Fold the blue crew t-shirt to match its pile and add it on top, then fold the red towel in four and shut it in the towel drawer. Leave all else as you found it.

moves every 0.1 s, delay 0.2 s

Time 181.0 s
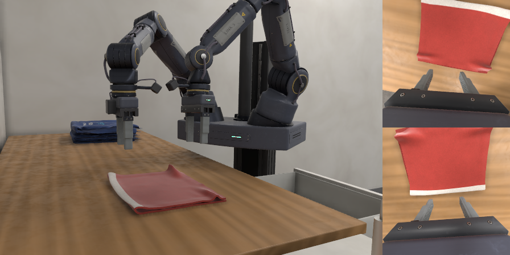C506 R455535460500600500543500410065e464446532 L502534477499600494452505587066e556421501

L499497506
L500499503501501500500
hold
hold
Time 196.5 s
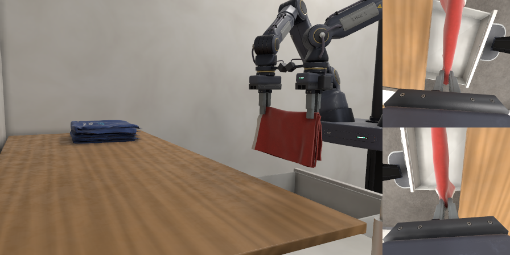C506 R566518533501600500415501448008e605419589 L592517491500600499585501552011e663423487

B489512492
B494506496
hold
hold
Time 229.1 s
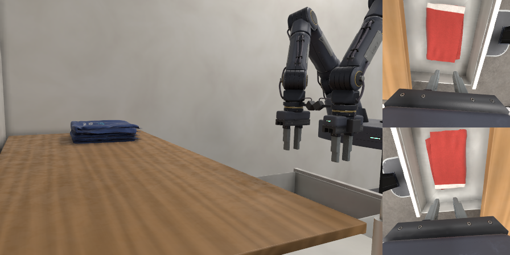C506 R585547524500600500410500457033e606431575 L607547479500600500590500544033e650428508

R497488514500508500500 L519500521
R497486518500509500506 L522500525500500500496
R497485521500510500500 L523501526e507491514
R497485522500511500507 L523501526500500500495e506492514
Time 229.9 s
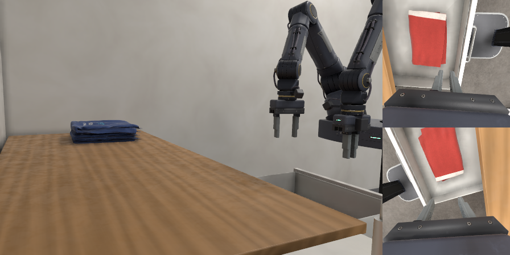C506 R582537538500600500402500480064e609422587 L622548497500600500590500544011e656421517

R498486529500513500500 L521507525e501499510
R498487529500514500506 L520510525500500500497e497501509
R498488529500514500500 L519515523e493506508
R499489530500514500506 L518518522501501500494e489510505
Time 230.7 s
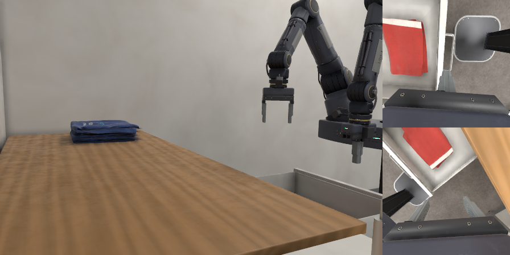C506 R580527562500600499402500517091e618413605 L638559516500600500590500543000e651425523

R500489530500515500500 L501531502
R500489527500515500505 L500531500
R500491523501513500500 L499528499
R501493518501510500503 L498524499
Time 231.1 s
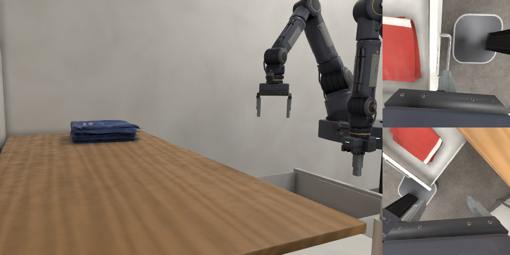C506 R579523574500600499407500538107e623410614 L639572518500600500590500543000e640436519

R501494512500507500500 L498518499
R501496508500505500500 L499512499
R501497505500503500500 L499506499
R501499502
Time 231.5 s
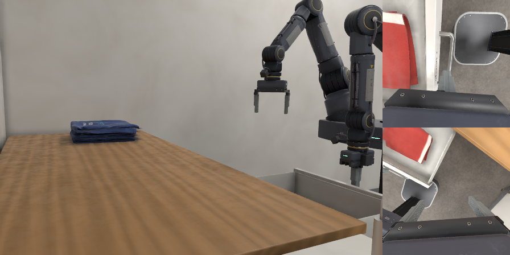C506 R579520581500600499414500550110e626409617 L638581518500600500590500543000e635445516

hold
hold
hold
hold
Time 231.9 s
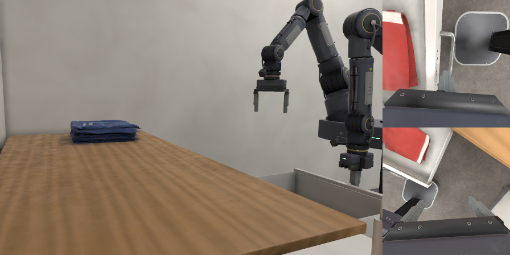C506 R579520582500600500414500552110e626409618 L638582518500600500590500543000e635445516

R501499499
R502499498
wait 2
R501499500
hold
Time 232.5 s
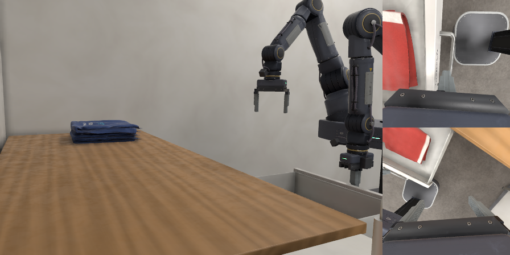C506 R579520581500600500414500552110e626409617 L638582518500600500590500543000e635445516

L500500499
L499500498
L497499497
L494499496500500501500
L491499495
L489500494499500501500
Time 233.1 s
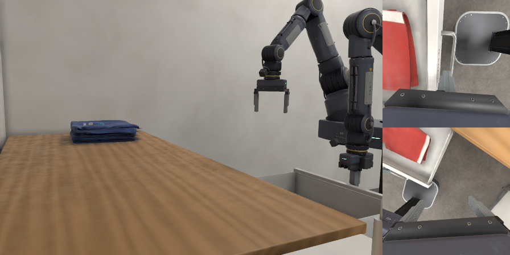C506 R579520581500600500414500552110e626409617 L636582517500600500590500543000e635445515

L487499494499500502500
L484500492498500503500
L482500491499500504500
L482499491498500504500
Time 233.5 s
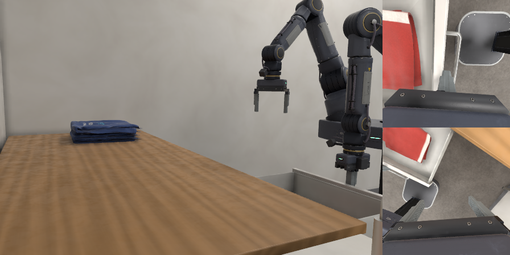C506 R579520581500600500414500552110e626409617 L631582514498600499590503544000e635445516

L481499490498500504500
L481499491498500504500
L482499491499500504500
L482499491498500504500
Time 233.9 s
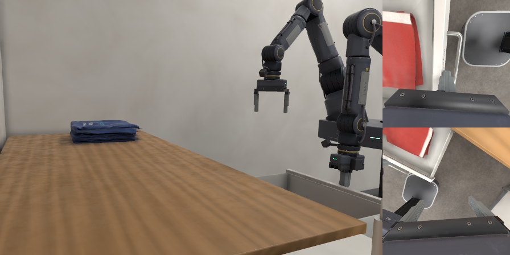C506 R579520581500600500414500552110e626409617 L624582511493600497590508543000e635445516

L482499491498500504500
L482499491498500504500
L482499491498500504500
L482499491498500504500
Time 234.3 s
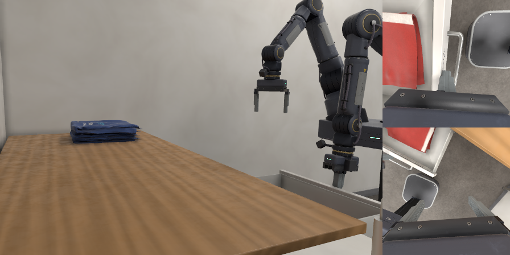C506 R579520581500600500414500552110e626409617 L617582507488599494589513543000e634446515

L482499491498500504500
L483499491499500504500
L482499491499500504500
L482499491498500504500
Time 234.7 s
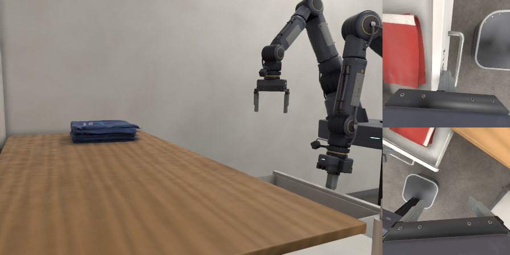C506 R579520581500600500414500552110e626409617 L609582503484598492589518543000e633448515

L483499491498500504500
L483499492498500504500
L482499491498500504500
L482499491498500504500
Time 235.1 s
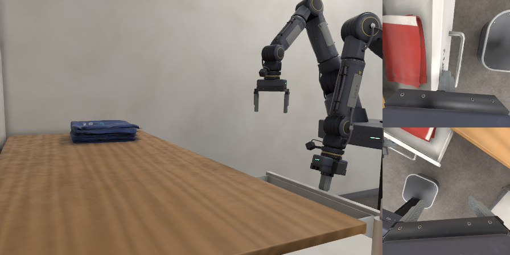C506 R579520581500600500414500552110e626409617 L602582500479597490587523543000e633449514

L482499491498500504500
L483499492498500503500
L483499492498500503500
L483499491499500504500
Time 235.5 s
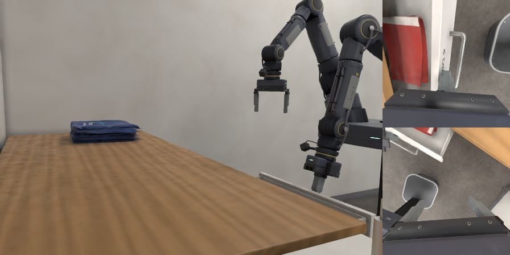C506 R579520581500600500414500552110e626409617 L595582496475596487586528542000e631452514

L482499491499500504500
L483499491498500504500
L483499492498500504500
L483499491498500504500
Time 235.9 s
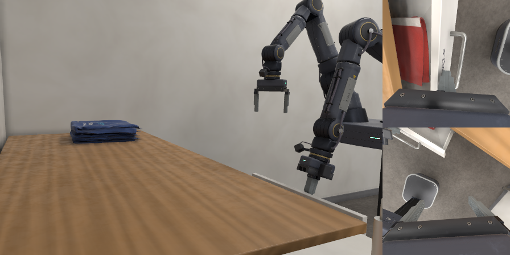C506 R579520581500600500414500552110e626409617 L587582493470594486585533541000e630454514

L482499491498500504500
L482499491498500504500
L484499492499500504500
L486499493499500503500
